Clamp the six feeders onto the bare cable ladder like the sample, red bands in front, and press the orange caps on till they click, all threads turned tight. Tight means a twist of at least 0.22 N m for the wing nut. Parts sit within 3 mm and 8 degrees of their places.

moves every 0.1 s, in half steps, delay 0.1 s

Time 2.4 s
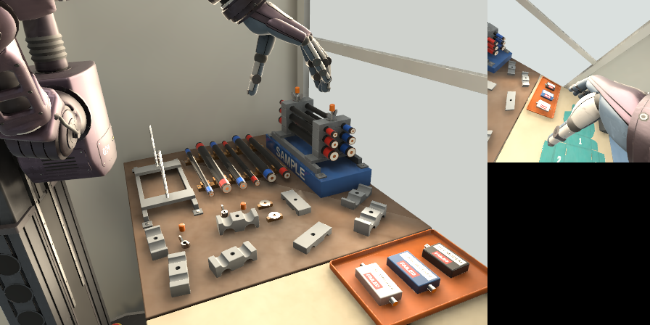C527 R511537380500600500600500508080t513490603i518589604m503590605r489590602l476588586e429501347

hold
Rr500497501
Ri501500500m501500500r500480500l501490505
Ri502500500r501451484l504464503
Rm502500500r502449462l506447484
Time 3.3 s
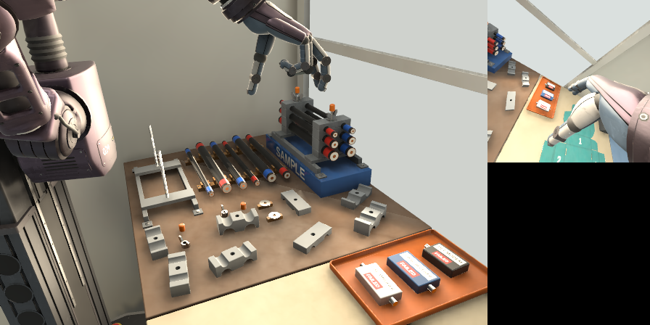C527 R511537380500600500600500508080t513490603i520589604m505590605r491533564l482532564e429501347

Rr500501497
R498500494502502499500r500500498
R498502478504508499500l500500499
R497504455508516498500r500500499
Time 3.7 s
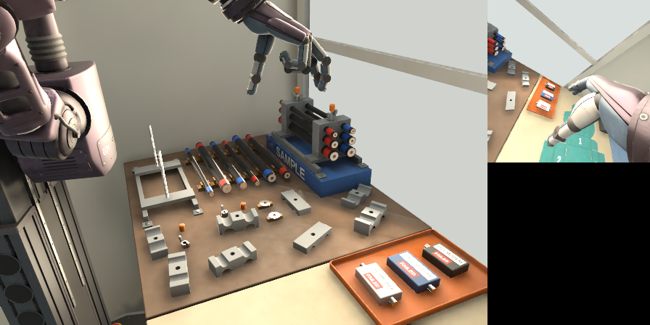C527 R511537380500600501600500508080t513489603i520589604m505590605r492534557l482532551e429501346

R495510433512524497500
R491518413517530495500
R488530399521536494500
R488546393526540497500e465580437
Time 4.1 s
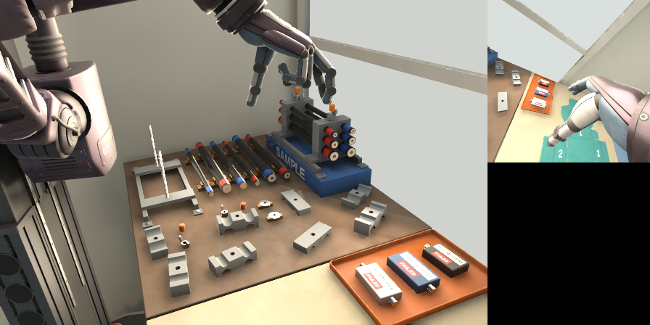C527 R511539368503600508600498493080t513489603i520589604m505590605r492533556l482532550e424507340

R488564395530542497500e470594438
R491586403534542501500e473610441
R496608420536540502500
R505626446539538505500
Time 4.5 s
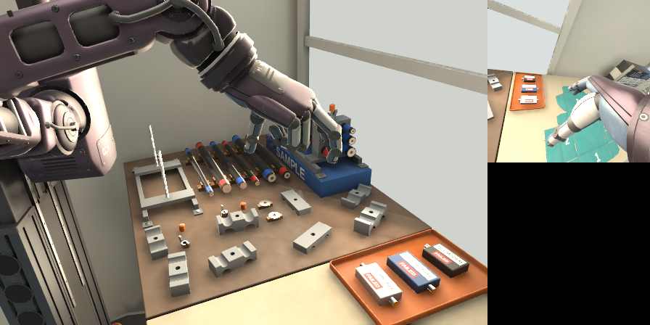C527 R509550348510596527594500466080t513489603i520589604m505590605r492533556l482532550e418524329

R519636480542534507500e515642473
R533642520540528507500
R546642559538520510500e557670509
R558630593532512510500e574652524
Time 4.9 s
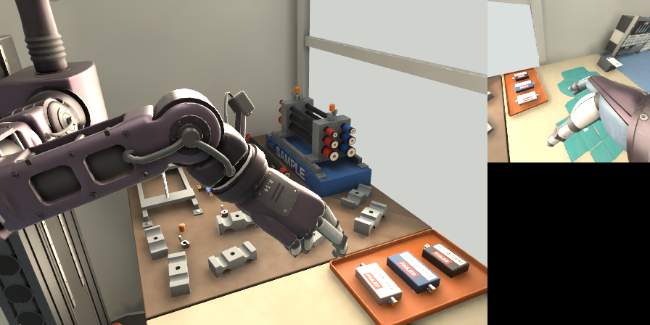C527 R512576343515586549584516448080t513489603i520589604m505590605r492533556l482532550e420549323

R579614629523500508500e605644547
R585592634506492505500e608586556
R581562622488486501500e605554561
R576534611478482496500e599524561
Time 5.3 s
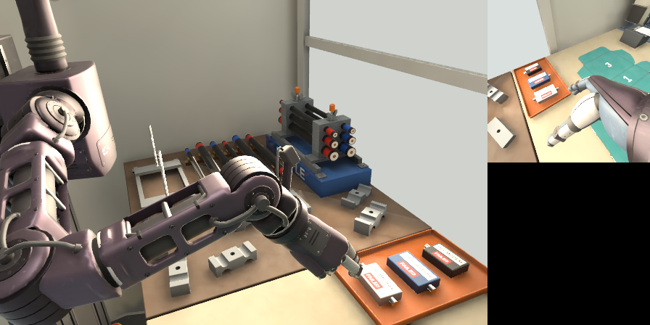C527 R525598363511578562581529449080t513489603i520589604m505590605r492533556l482532550e437574330

R571516609471480494500e597504563
R565500604468480490500e589492564
R559486597465482487500e580480562
R550476586466484485500e569474557
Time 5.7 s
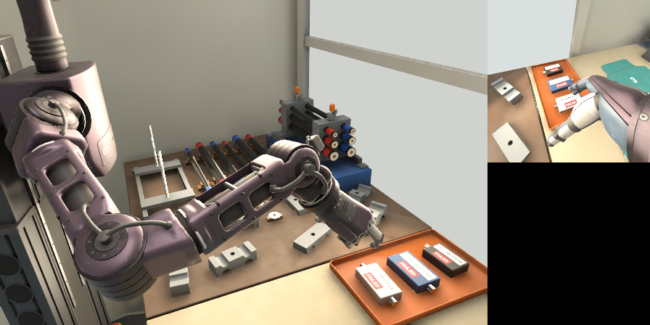C527 R537603382507586551587520455080t513489603i520589604m505590605r492533556l482532550e456577342

R542470573469486486500e556468550
R532470560473488487500e546468543
R526472547478492488500e533474534
R515478531485494490500e521484523
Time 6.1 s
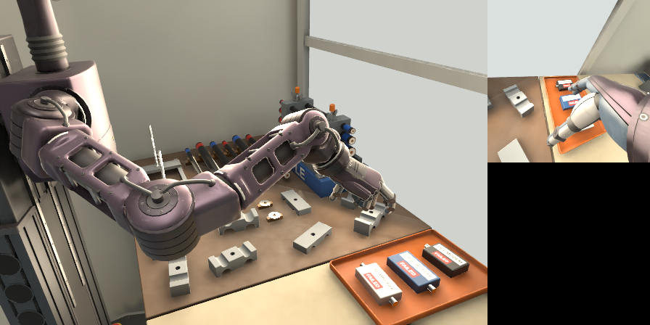C527 R548599398511595531593501463080t513489603i520589604m505590605r492533556l482532550e468571353

R508486521490496495500e512488513
hold
hold
R498498501
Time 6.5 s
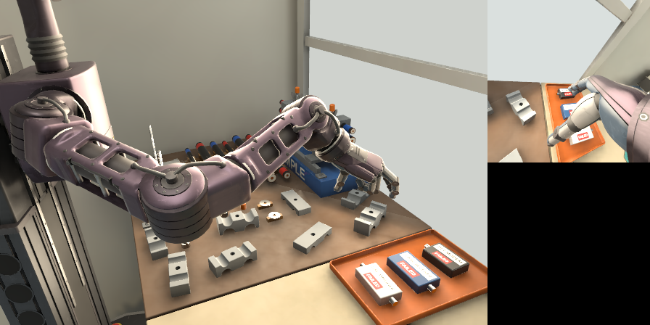C527 R551596403514596523594494466080t513489603i520589604m505590605r492533556l482532550e471568356

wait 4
R497496503
hold
hold
R497498503
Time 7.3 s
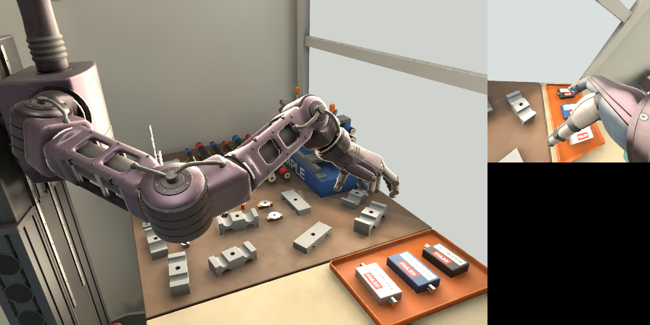C527 R550596402514596523594495466080t513489603i520589604m505590605r492533556l482532550e471568356

hold
hold
R501506516501504498500t500511501i500485501m500488500e504498505
R505514532505508496500t500512501e511496516
R510526555507512496500t500513501m500488500e520504534
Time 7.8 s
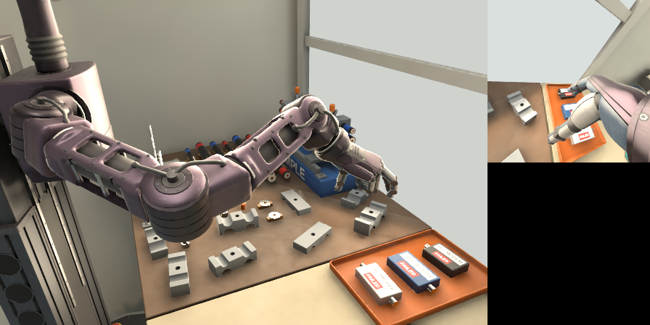C527 R551596404515596524593494465074t513495604i520580606m505583605r492533556l482532550e471568357

R512534571510516497500t500505500m500495500
R514544585511520495500t500501500m500499500
R517546593515522494500t500509500i500495500m500496500r500500499
R517548595515524494500t500501500i500499500m500499500
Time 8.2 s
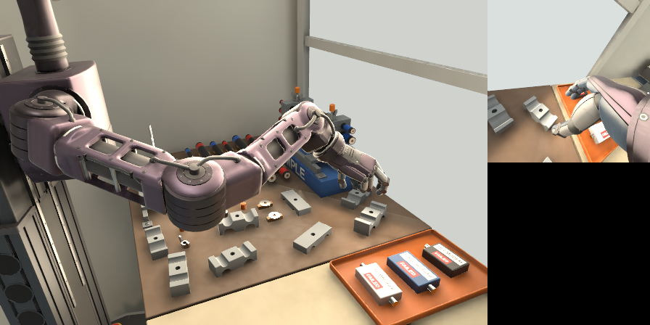C527 R554603418521594528589495454060t513503605i520574605m505576605r492533556l482532550e476571366

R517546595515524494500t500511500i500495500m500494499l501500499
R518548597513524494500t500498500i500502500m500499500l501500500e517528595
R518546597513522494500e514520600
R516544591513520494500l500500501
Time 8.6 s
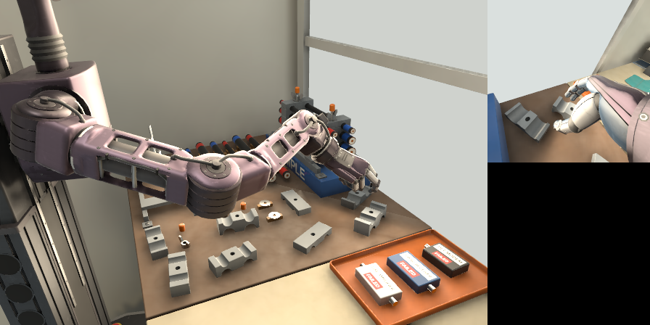C527 R558613437529590534580497440050t513509605i520571605m505572605r492533555l482532550e480577383

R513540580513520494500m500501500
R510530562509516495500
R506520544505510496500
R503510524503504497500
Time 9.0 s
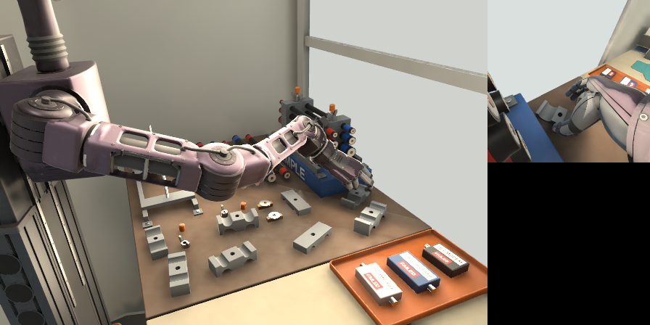C527 R561620450535586536573499431055t513506605i520573605m505573605r492533555l482532550e481581401

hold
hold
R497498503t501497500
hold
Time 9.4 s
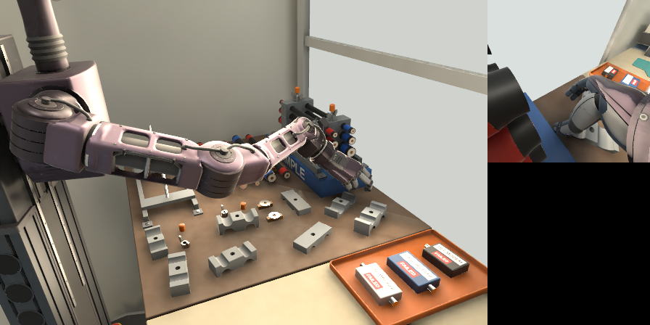C527 R561621453537585537572500430054t512507605i520573605m505573605r492533555l482532550e480581404

hold
R497494503t501496499
R497482503e501480502
R499462502t502495499e501462502
R499446502t502495500e501448502
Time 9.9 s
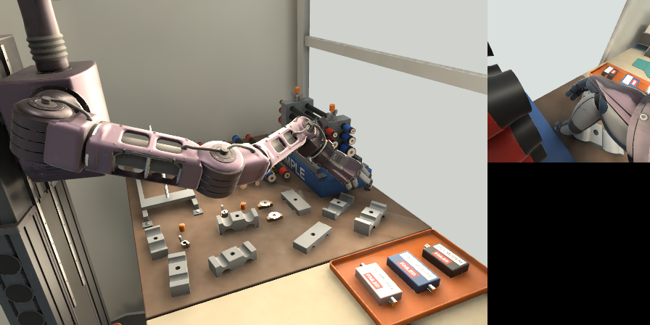C527 R561620453536586537572500430054t512507604i520573605m505573605r492533555l482532550e480580404

R498442501t500499500e502446499
R498440501t499501501e502446499
R498444501t499502500e502448499
R498454501e501454502
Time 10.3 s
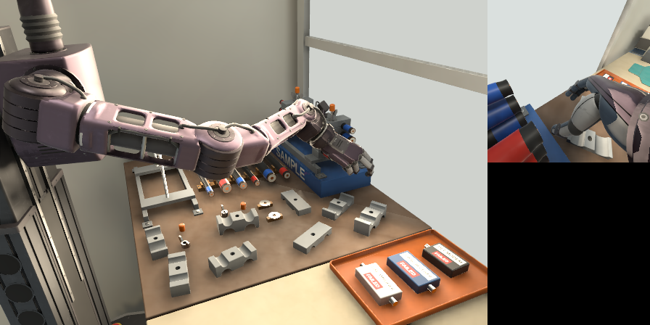C527 R561609453537585537572500430057t513503604i520573605m505573605r492533555l482532550e480570404

R498470501e499462504
hold
hold
hold
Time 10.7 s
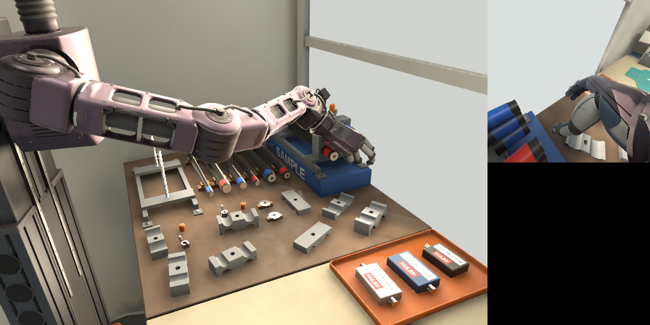C527 R561603453537585537572500430056t513505604i520573605m505573605r492533555l482532550e480562405

hold
hold
R490508495499500502500t500505500i500496500m500495500
R482522487495500504500t500511500l500500499
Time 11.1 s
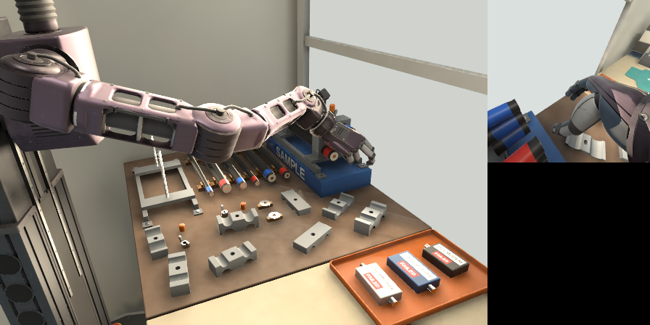C527 R561603453536586537572500430056t513505604i520573605m505573605r492533555l482532550e480563405

R472542475492498507500t500505500i500496500l500501500
R466554468490498509500t501513499i500493500m500494499l500500499
R461562466491496511500t500498500i500499500m500499500l501500500
R463558467491496511500m500501500
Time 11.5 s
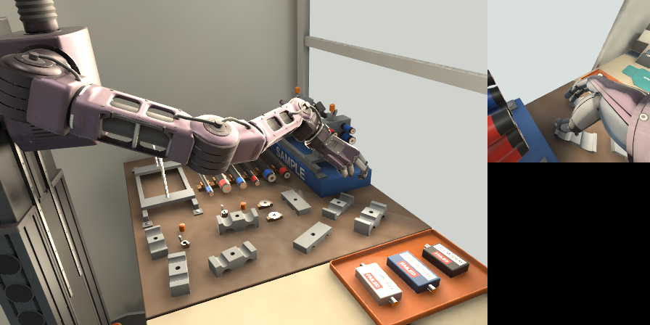C527 R556612448532589533572500431038t513516604i520566605m505566605r492533555l482533550e479567400

R469546473492498509500l500500501
R476532482493498506500
R487516491
hold
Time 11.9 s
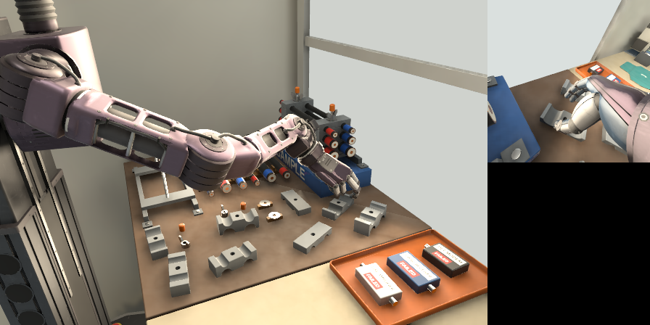C527 R551620443527592529573500432045t513510604i520568605m505569605r492533555l482533550e477571395

hold
hold
R494514500
R489532497
R488544495
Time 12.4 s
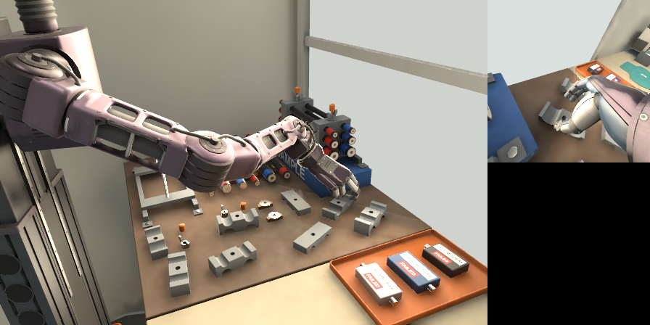C527 R550621442526592529574500432046t513510604i520568605m505569605r492533555l482533550e476572395

R493540498e493512504
R496526501
hold
hold
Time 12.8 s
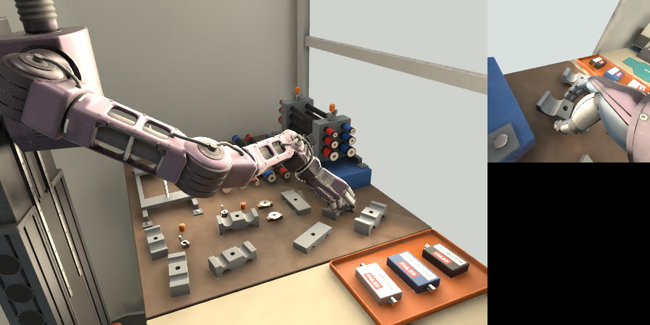C527 R549629441526592529574500433046t513510604i520568605m505569605r492533555l482533550e475575395

Rt500506500i500495500m500495500
hold
Ri500495500m500495500
Rt500504500i500495500m500495500
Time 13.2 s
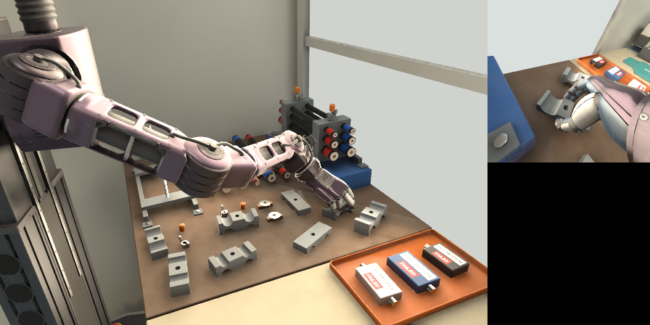C527 R549629441526592529574500432037t513515604i520564605m505564605r492533555l482533550e475575395

Rt500504500i500495500m500495500
Rt500499500i500497500m500495500
Rt500504499m500499499l500500499
Rt501512498i500496499m500497499r500501498l501500498
Rt501520496i499493498m500494498r500500497
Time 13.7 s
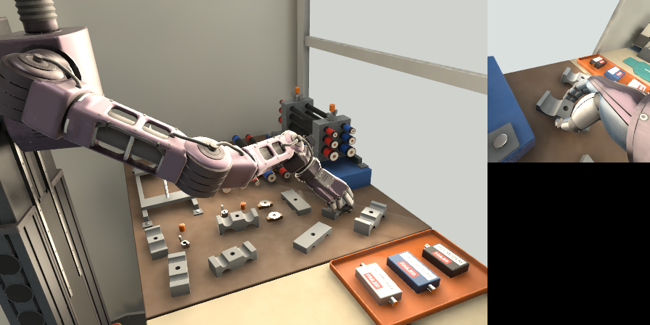C527 R549629441526592529574500432034t513514604i520561606m505560605r492533555l482533550e475575395

Ri499492498l501500498
Rt501518496i499490498m499491497r500500498l501500498
Rm499490497r500500498
Rr500500498l500500498
Rt502518496r500500498l500500498
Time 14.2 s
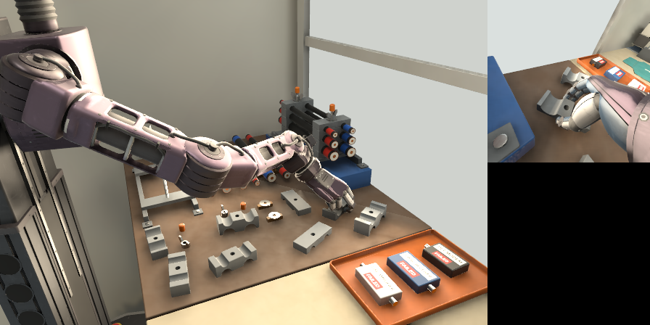C527 R549629441526592529574500432031t512517604i520561605m505561605r492534552l483533547e475575395

hold
Rr500500498l500501498
R496494501500498500500
R490484501500490500500
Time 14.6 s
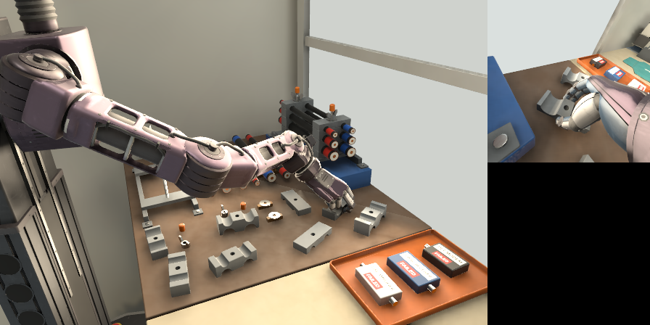C527 R549629441526592529574500433031t513517604i520561605m505561605r492533549l482533545e475575395

R483470499500480500500
R476458497500470500500m500492498r500501499l500501499
R471450494500464500500
R467444495500460500500
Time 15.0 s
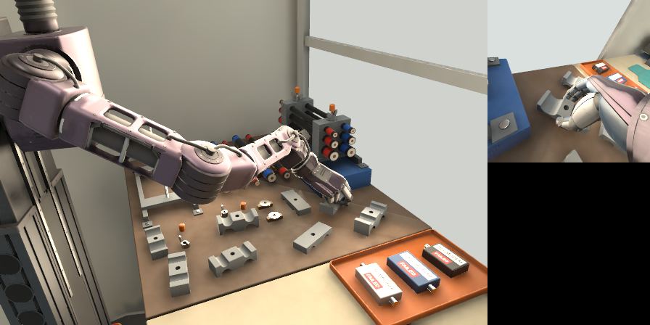C527 R546623441522592532583500444031t513517604i520561605m505561605r492534548l482534544e475574388

R466446497500458500500e497468432
R466448497500458500500m500491497r500501499e496466437
R466454497500458500500e496466443
R468460497500460500500
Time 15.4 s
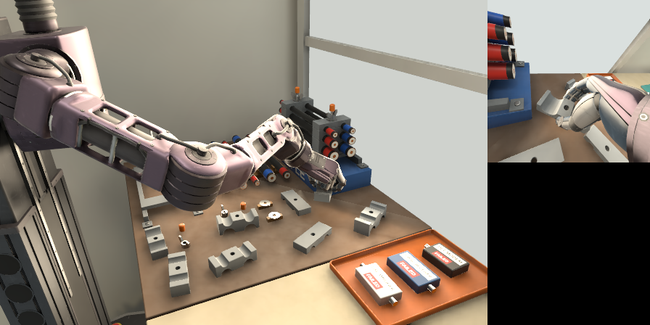C527 R539613440512592537595500469031t513517604i520561605m505561605r492535547l482535543e474568375

R468468497500458500500
R468474497500458500500
R468480497500458500500
R468484497500460500500
